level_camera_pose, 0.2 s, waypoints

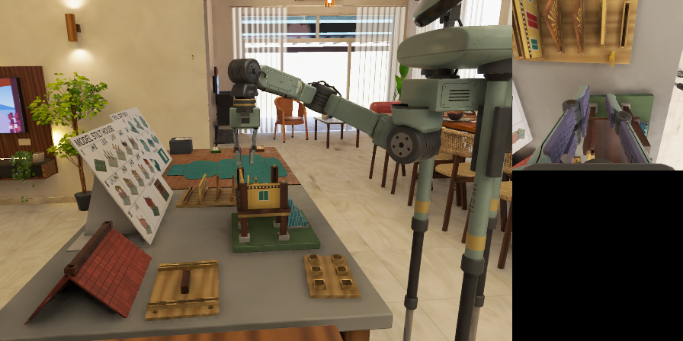R -35 224 1048, -1 100 0, 100 1 4, 23. Base. Camera 384, 0 24 97, 100 2 0
R491556512499600500600501504023 B500500500

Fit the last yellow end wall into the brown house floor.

R492562525500600500600500502023
